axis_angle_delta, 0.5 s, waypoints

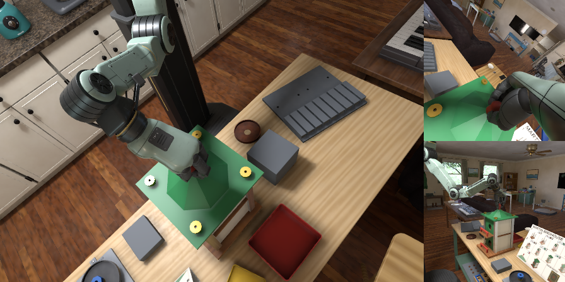R 502 -447 396, -1 -1 -100, 97 23 -1, 14, tips 18 40 148, 30 71 149, 8 75 150, -13 51 68. Base. Camera 770 -559 915, -43 31 -85, 78 60 -18

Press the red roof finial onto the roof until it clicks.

position: 0.0 -0.1 -1.7; rotation: 0.30 0.96 0.01 0.2; gripper: 0.0; thumb: 0.6 3.6 -1.5; index: -0.2 -1.6 -0.6; middle: -0.1 -1.8 -0.7; ring: 0.0 0.1 -0.1
base: 0.0 0.0 0.0
